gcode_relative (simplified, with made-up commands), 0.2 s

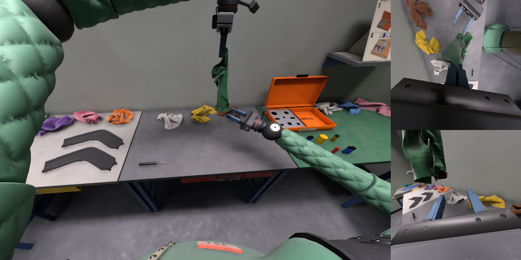R 678 -249 1023, 65 76 7, 76 -65 0, 52. L 706 -166 1298, 0 0 -100, -95 32 1, 3. Base. Head -5 44. Camera 144 -13 1441, 71 -6 -70, -9 -100 0

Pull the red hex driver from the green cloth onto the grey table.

T1 G91 G1 X6.3 Y6.0 Z-3.4 A1.7 B-1.4 C0.2 S55.5
T2 G91 G1 X0.3 Y-0.2 Z0.5 A-0.1 B0.0 C7.7 S1.9
